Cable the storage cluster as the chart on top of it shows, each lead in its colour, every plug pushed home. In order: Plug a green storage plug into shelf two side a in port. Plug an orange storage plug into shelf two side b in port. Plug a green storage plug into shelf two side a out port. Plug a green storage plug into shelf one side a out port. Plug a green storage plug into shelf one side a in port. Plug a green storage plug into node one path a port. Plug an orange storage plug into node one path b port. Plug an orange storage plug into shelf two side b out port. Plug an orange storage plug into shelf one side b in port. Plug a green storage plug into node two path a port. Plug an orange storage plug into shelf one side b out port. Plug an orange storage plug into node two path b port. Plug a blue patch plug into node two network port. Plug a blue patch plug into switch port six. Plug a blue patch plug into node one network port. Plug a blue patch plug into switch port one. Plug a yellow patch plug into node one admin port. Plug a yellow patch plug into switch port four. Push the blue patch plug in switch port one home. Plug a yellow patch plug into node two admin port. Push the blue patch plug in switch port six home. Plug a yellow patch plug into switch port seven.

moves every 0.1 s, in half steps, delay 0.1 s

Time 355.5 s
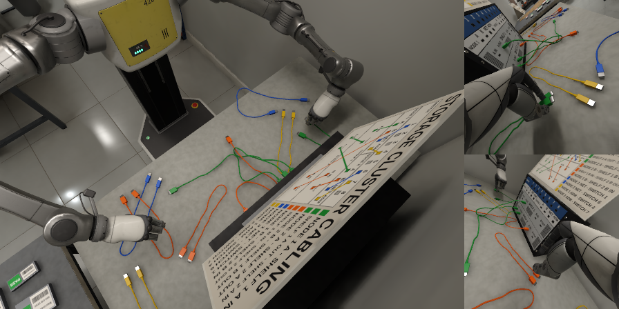C568 R439692269525597504597475495014t515529634i517572636m507547580r489544571e337608304 L579723377501600500564500577003t516463634i519435636m507451568r489453560e551677468

L508498510500562500500
L508498512500566500500
L506498514502570500500
L506498512502570500500e505458420
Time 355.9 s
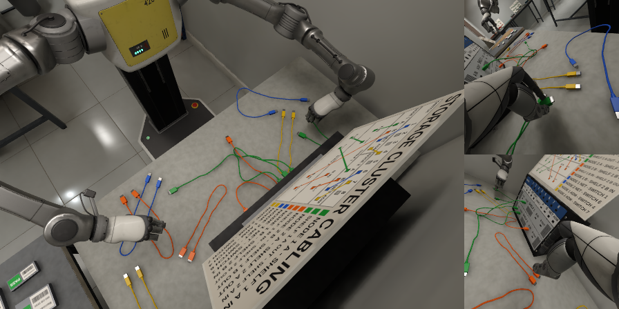C568 R440692269525597504597475495014t515529634i517572636m507547580r489544571e337608304 L581723379500600499592500540003t516463634i519435636m507451568r489453560e553672457

L506498512502570500500e507444426
L506498512502570500500e503438430
L508498514502568498500e501444434
L508496514500568498500e499450440
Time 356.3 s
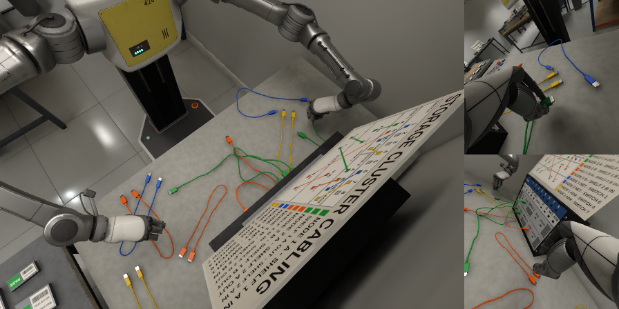C568 R440692269525597504597475495014t515529634i517572636m507547580r489544571e337607304 L582723381500600499599500488003t516463634i519435636m507451568r489453560e554661443

L508498514500566498500e497456448
L506500514502560500500e493462454
L504514510502546500500t506474490e489480458
L504530508500532500500t507474490e486504466
